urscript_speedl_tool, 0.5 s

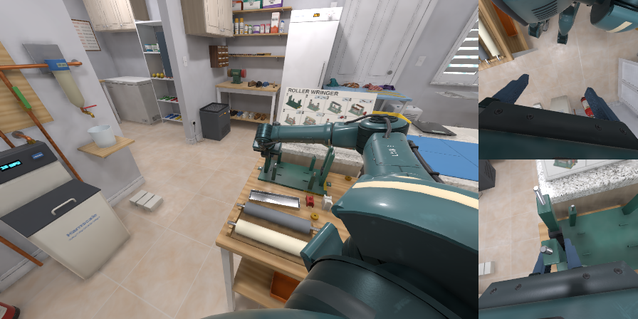R 138 400 629, 23 77 60, 93 0 -36, 24. L -241 91 15, 0 100 0, -78 0 -62, 110. Base. Head -39 34. Camera 509, 0 57 82, 100 0 0

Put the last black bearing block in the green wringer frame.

speedl(in_tool([-0.046, 0.001, 0.052, 0.00, 0.00, 0.00]), a=5) # right
rq_move(217) # right
speedl(in_tool([0.000, 0.000, 0.000, 0.00, 0.00, 0.00]), a=5) # left
rq_move(0) # left
set_base([0.000, 0.000, 0.000])
set_head([0.00, 0.00])
